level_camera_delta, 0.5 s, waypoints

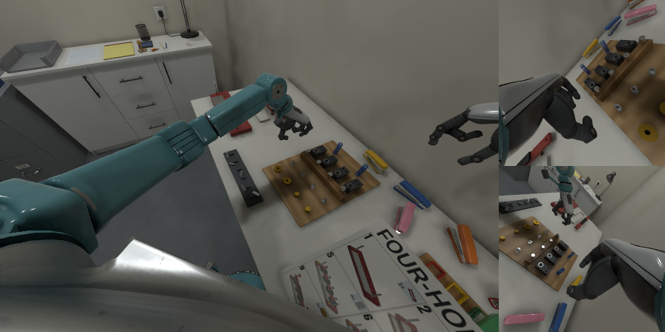R 444 273 249, 0 100 0, -43 0 90, 30, tips 15 15 124, 15 77 125, 7 43 74. L 161 429 446, 0 100 -1, -96 0 -28, 27, tips 16 -18 107, 16 -76 108, 6 -43 74. Base. Camera 533, 0 80 60, 100 0 0

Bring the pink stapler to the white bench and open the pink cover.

R543603469499461500488t500509499i500491499m499500500 L500500500500500500496t500497499i500504499m500500499 B500500500
